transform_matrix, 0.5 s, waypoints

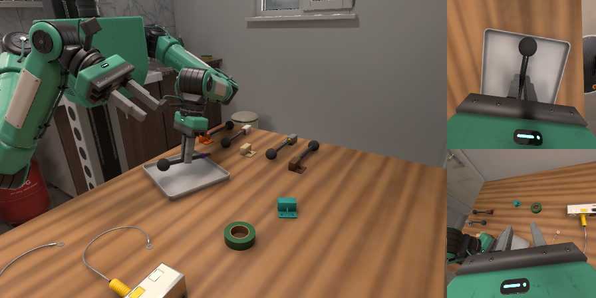R 686 -232 242, 69 38 -62, 36 -92 -16, 39. L 615 -84 51, 0 -26 -97, -96 27 -7, 11. Camera 1167 -537 405, -61 67 -42, 75 66 -4
right matrix: 0.628 0.359 0.691 0.686 0.112 -0.920 0.376 -0.232 0.770 -0.159 -0.618 0.242; gripper: 0.039
left matrix: -0.276 -0.961 -0.005 0.615 -0.928 0.268 -0.260 -0.084 0.251 -0.068 -0.966 0.051; gripper: 0.011

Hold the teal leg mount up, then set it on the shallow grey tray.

right matrix: 0.620 0.504 0.602 0.823 0.385 -0.863 0.326 -0.141 0.684 0.030 -0.729 0.187
left matrix: 0.099 -0.995 0.029 0.633 -0.950 -0.103 -0.295 -0.023 0.296 0.002 -0.955 0.130; gripper: 0.000
